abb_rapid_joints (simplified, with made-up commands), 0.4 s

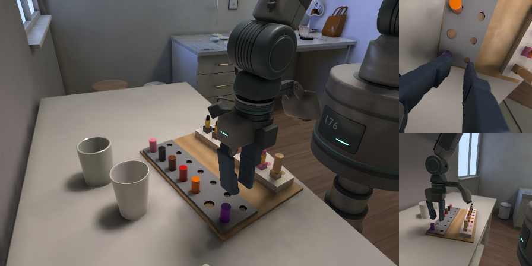R joints -15 43 107 0 31 -92, 542 141 89, -1 0 -100, -96 -29 1, 25. Torso joints 248. Base. Camera 765 482 419, -31 -81 -50, -94 34 3
MoveAbsJ [-15.4,43.2,106.5,0.3,30.6,-91.7], v10, fine, tool0;
g_MoveTo 24.8;
Set_torso [247.7];
Set_base [0.0,0.0,0.0];

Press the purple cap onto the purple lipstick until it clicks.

MoveAbsJ [-15.8,48.2,99.8,0.4,31.7,-91.3], v150, fine, tool0;
Set_base [0.1,0.0,0.0];
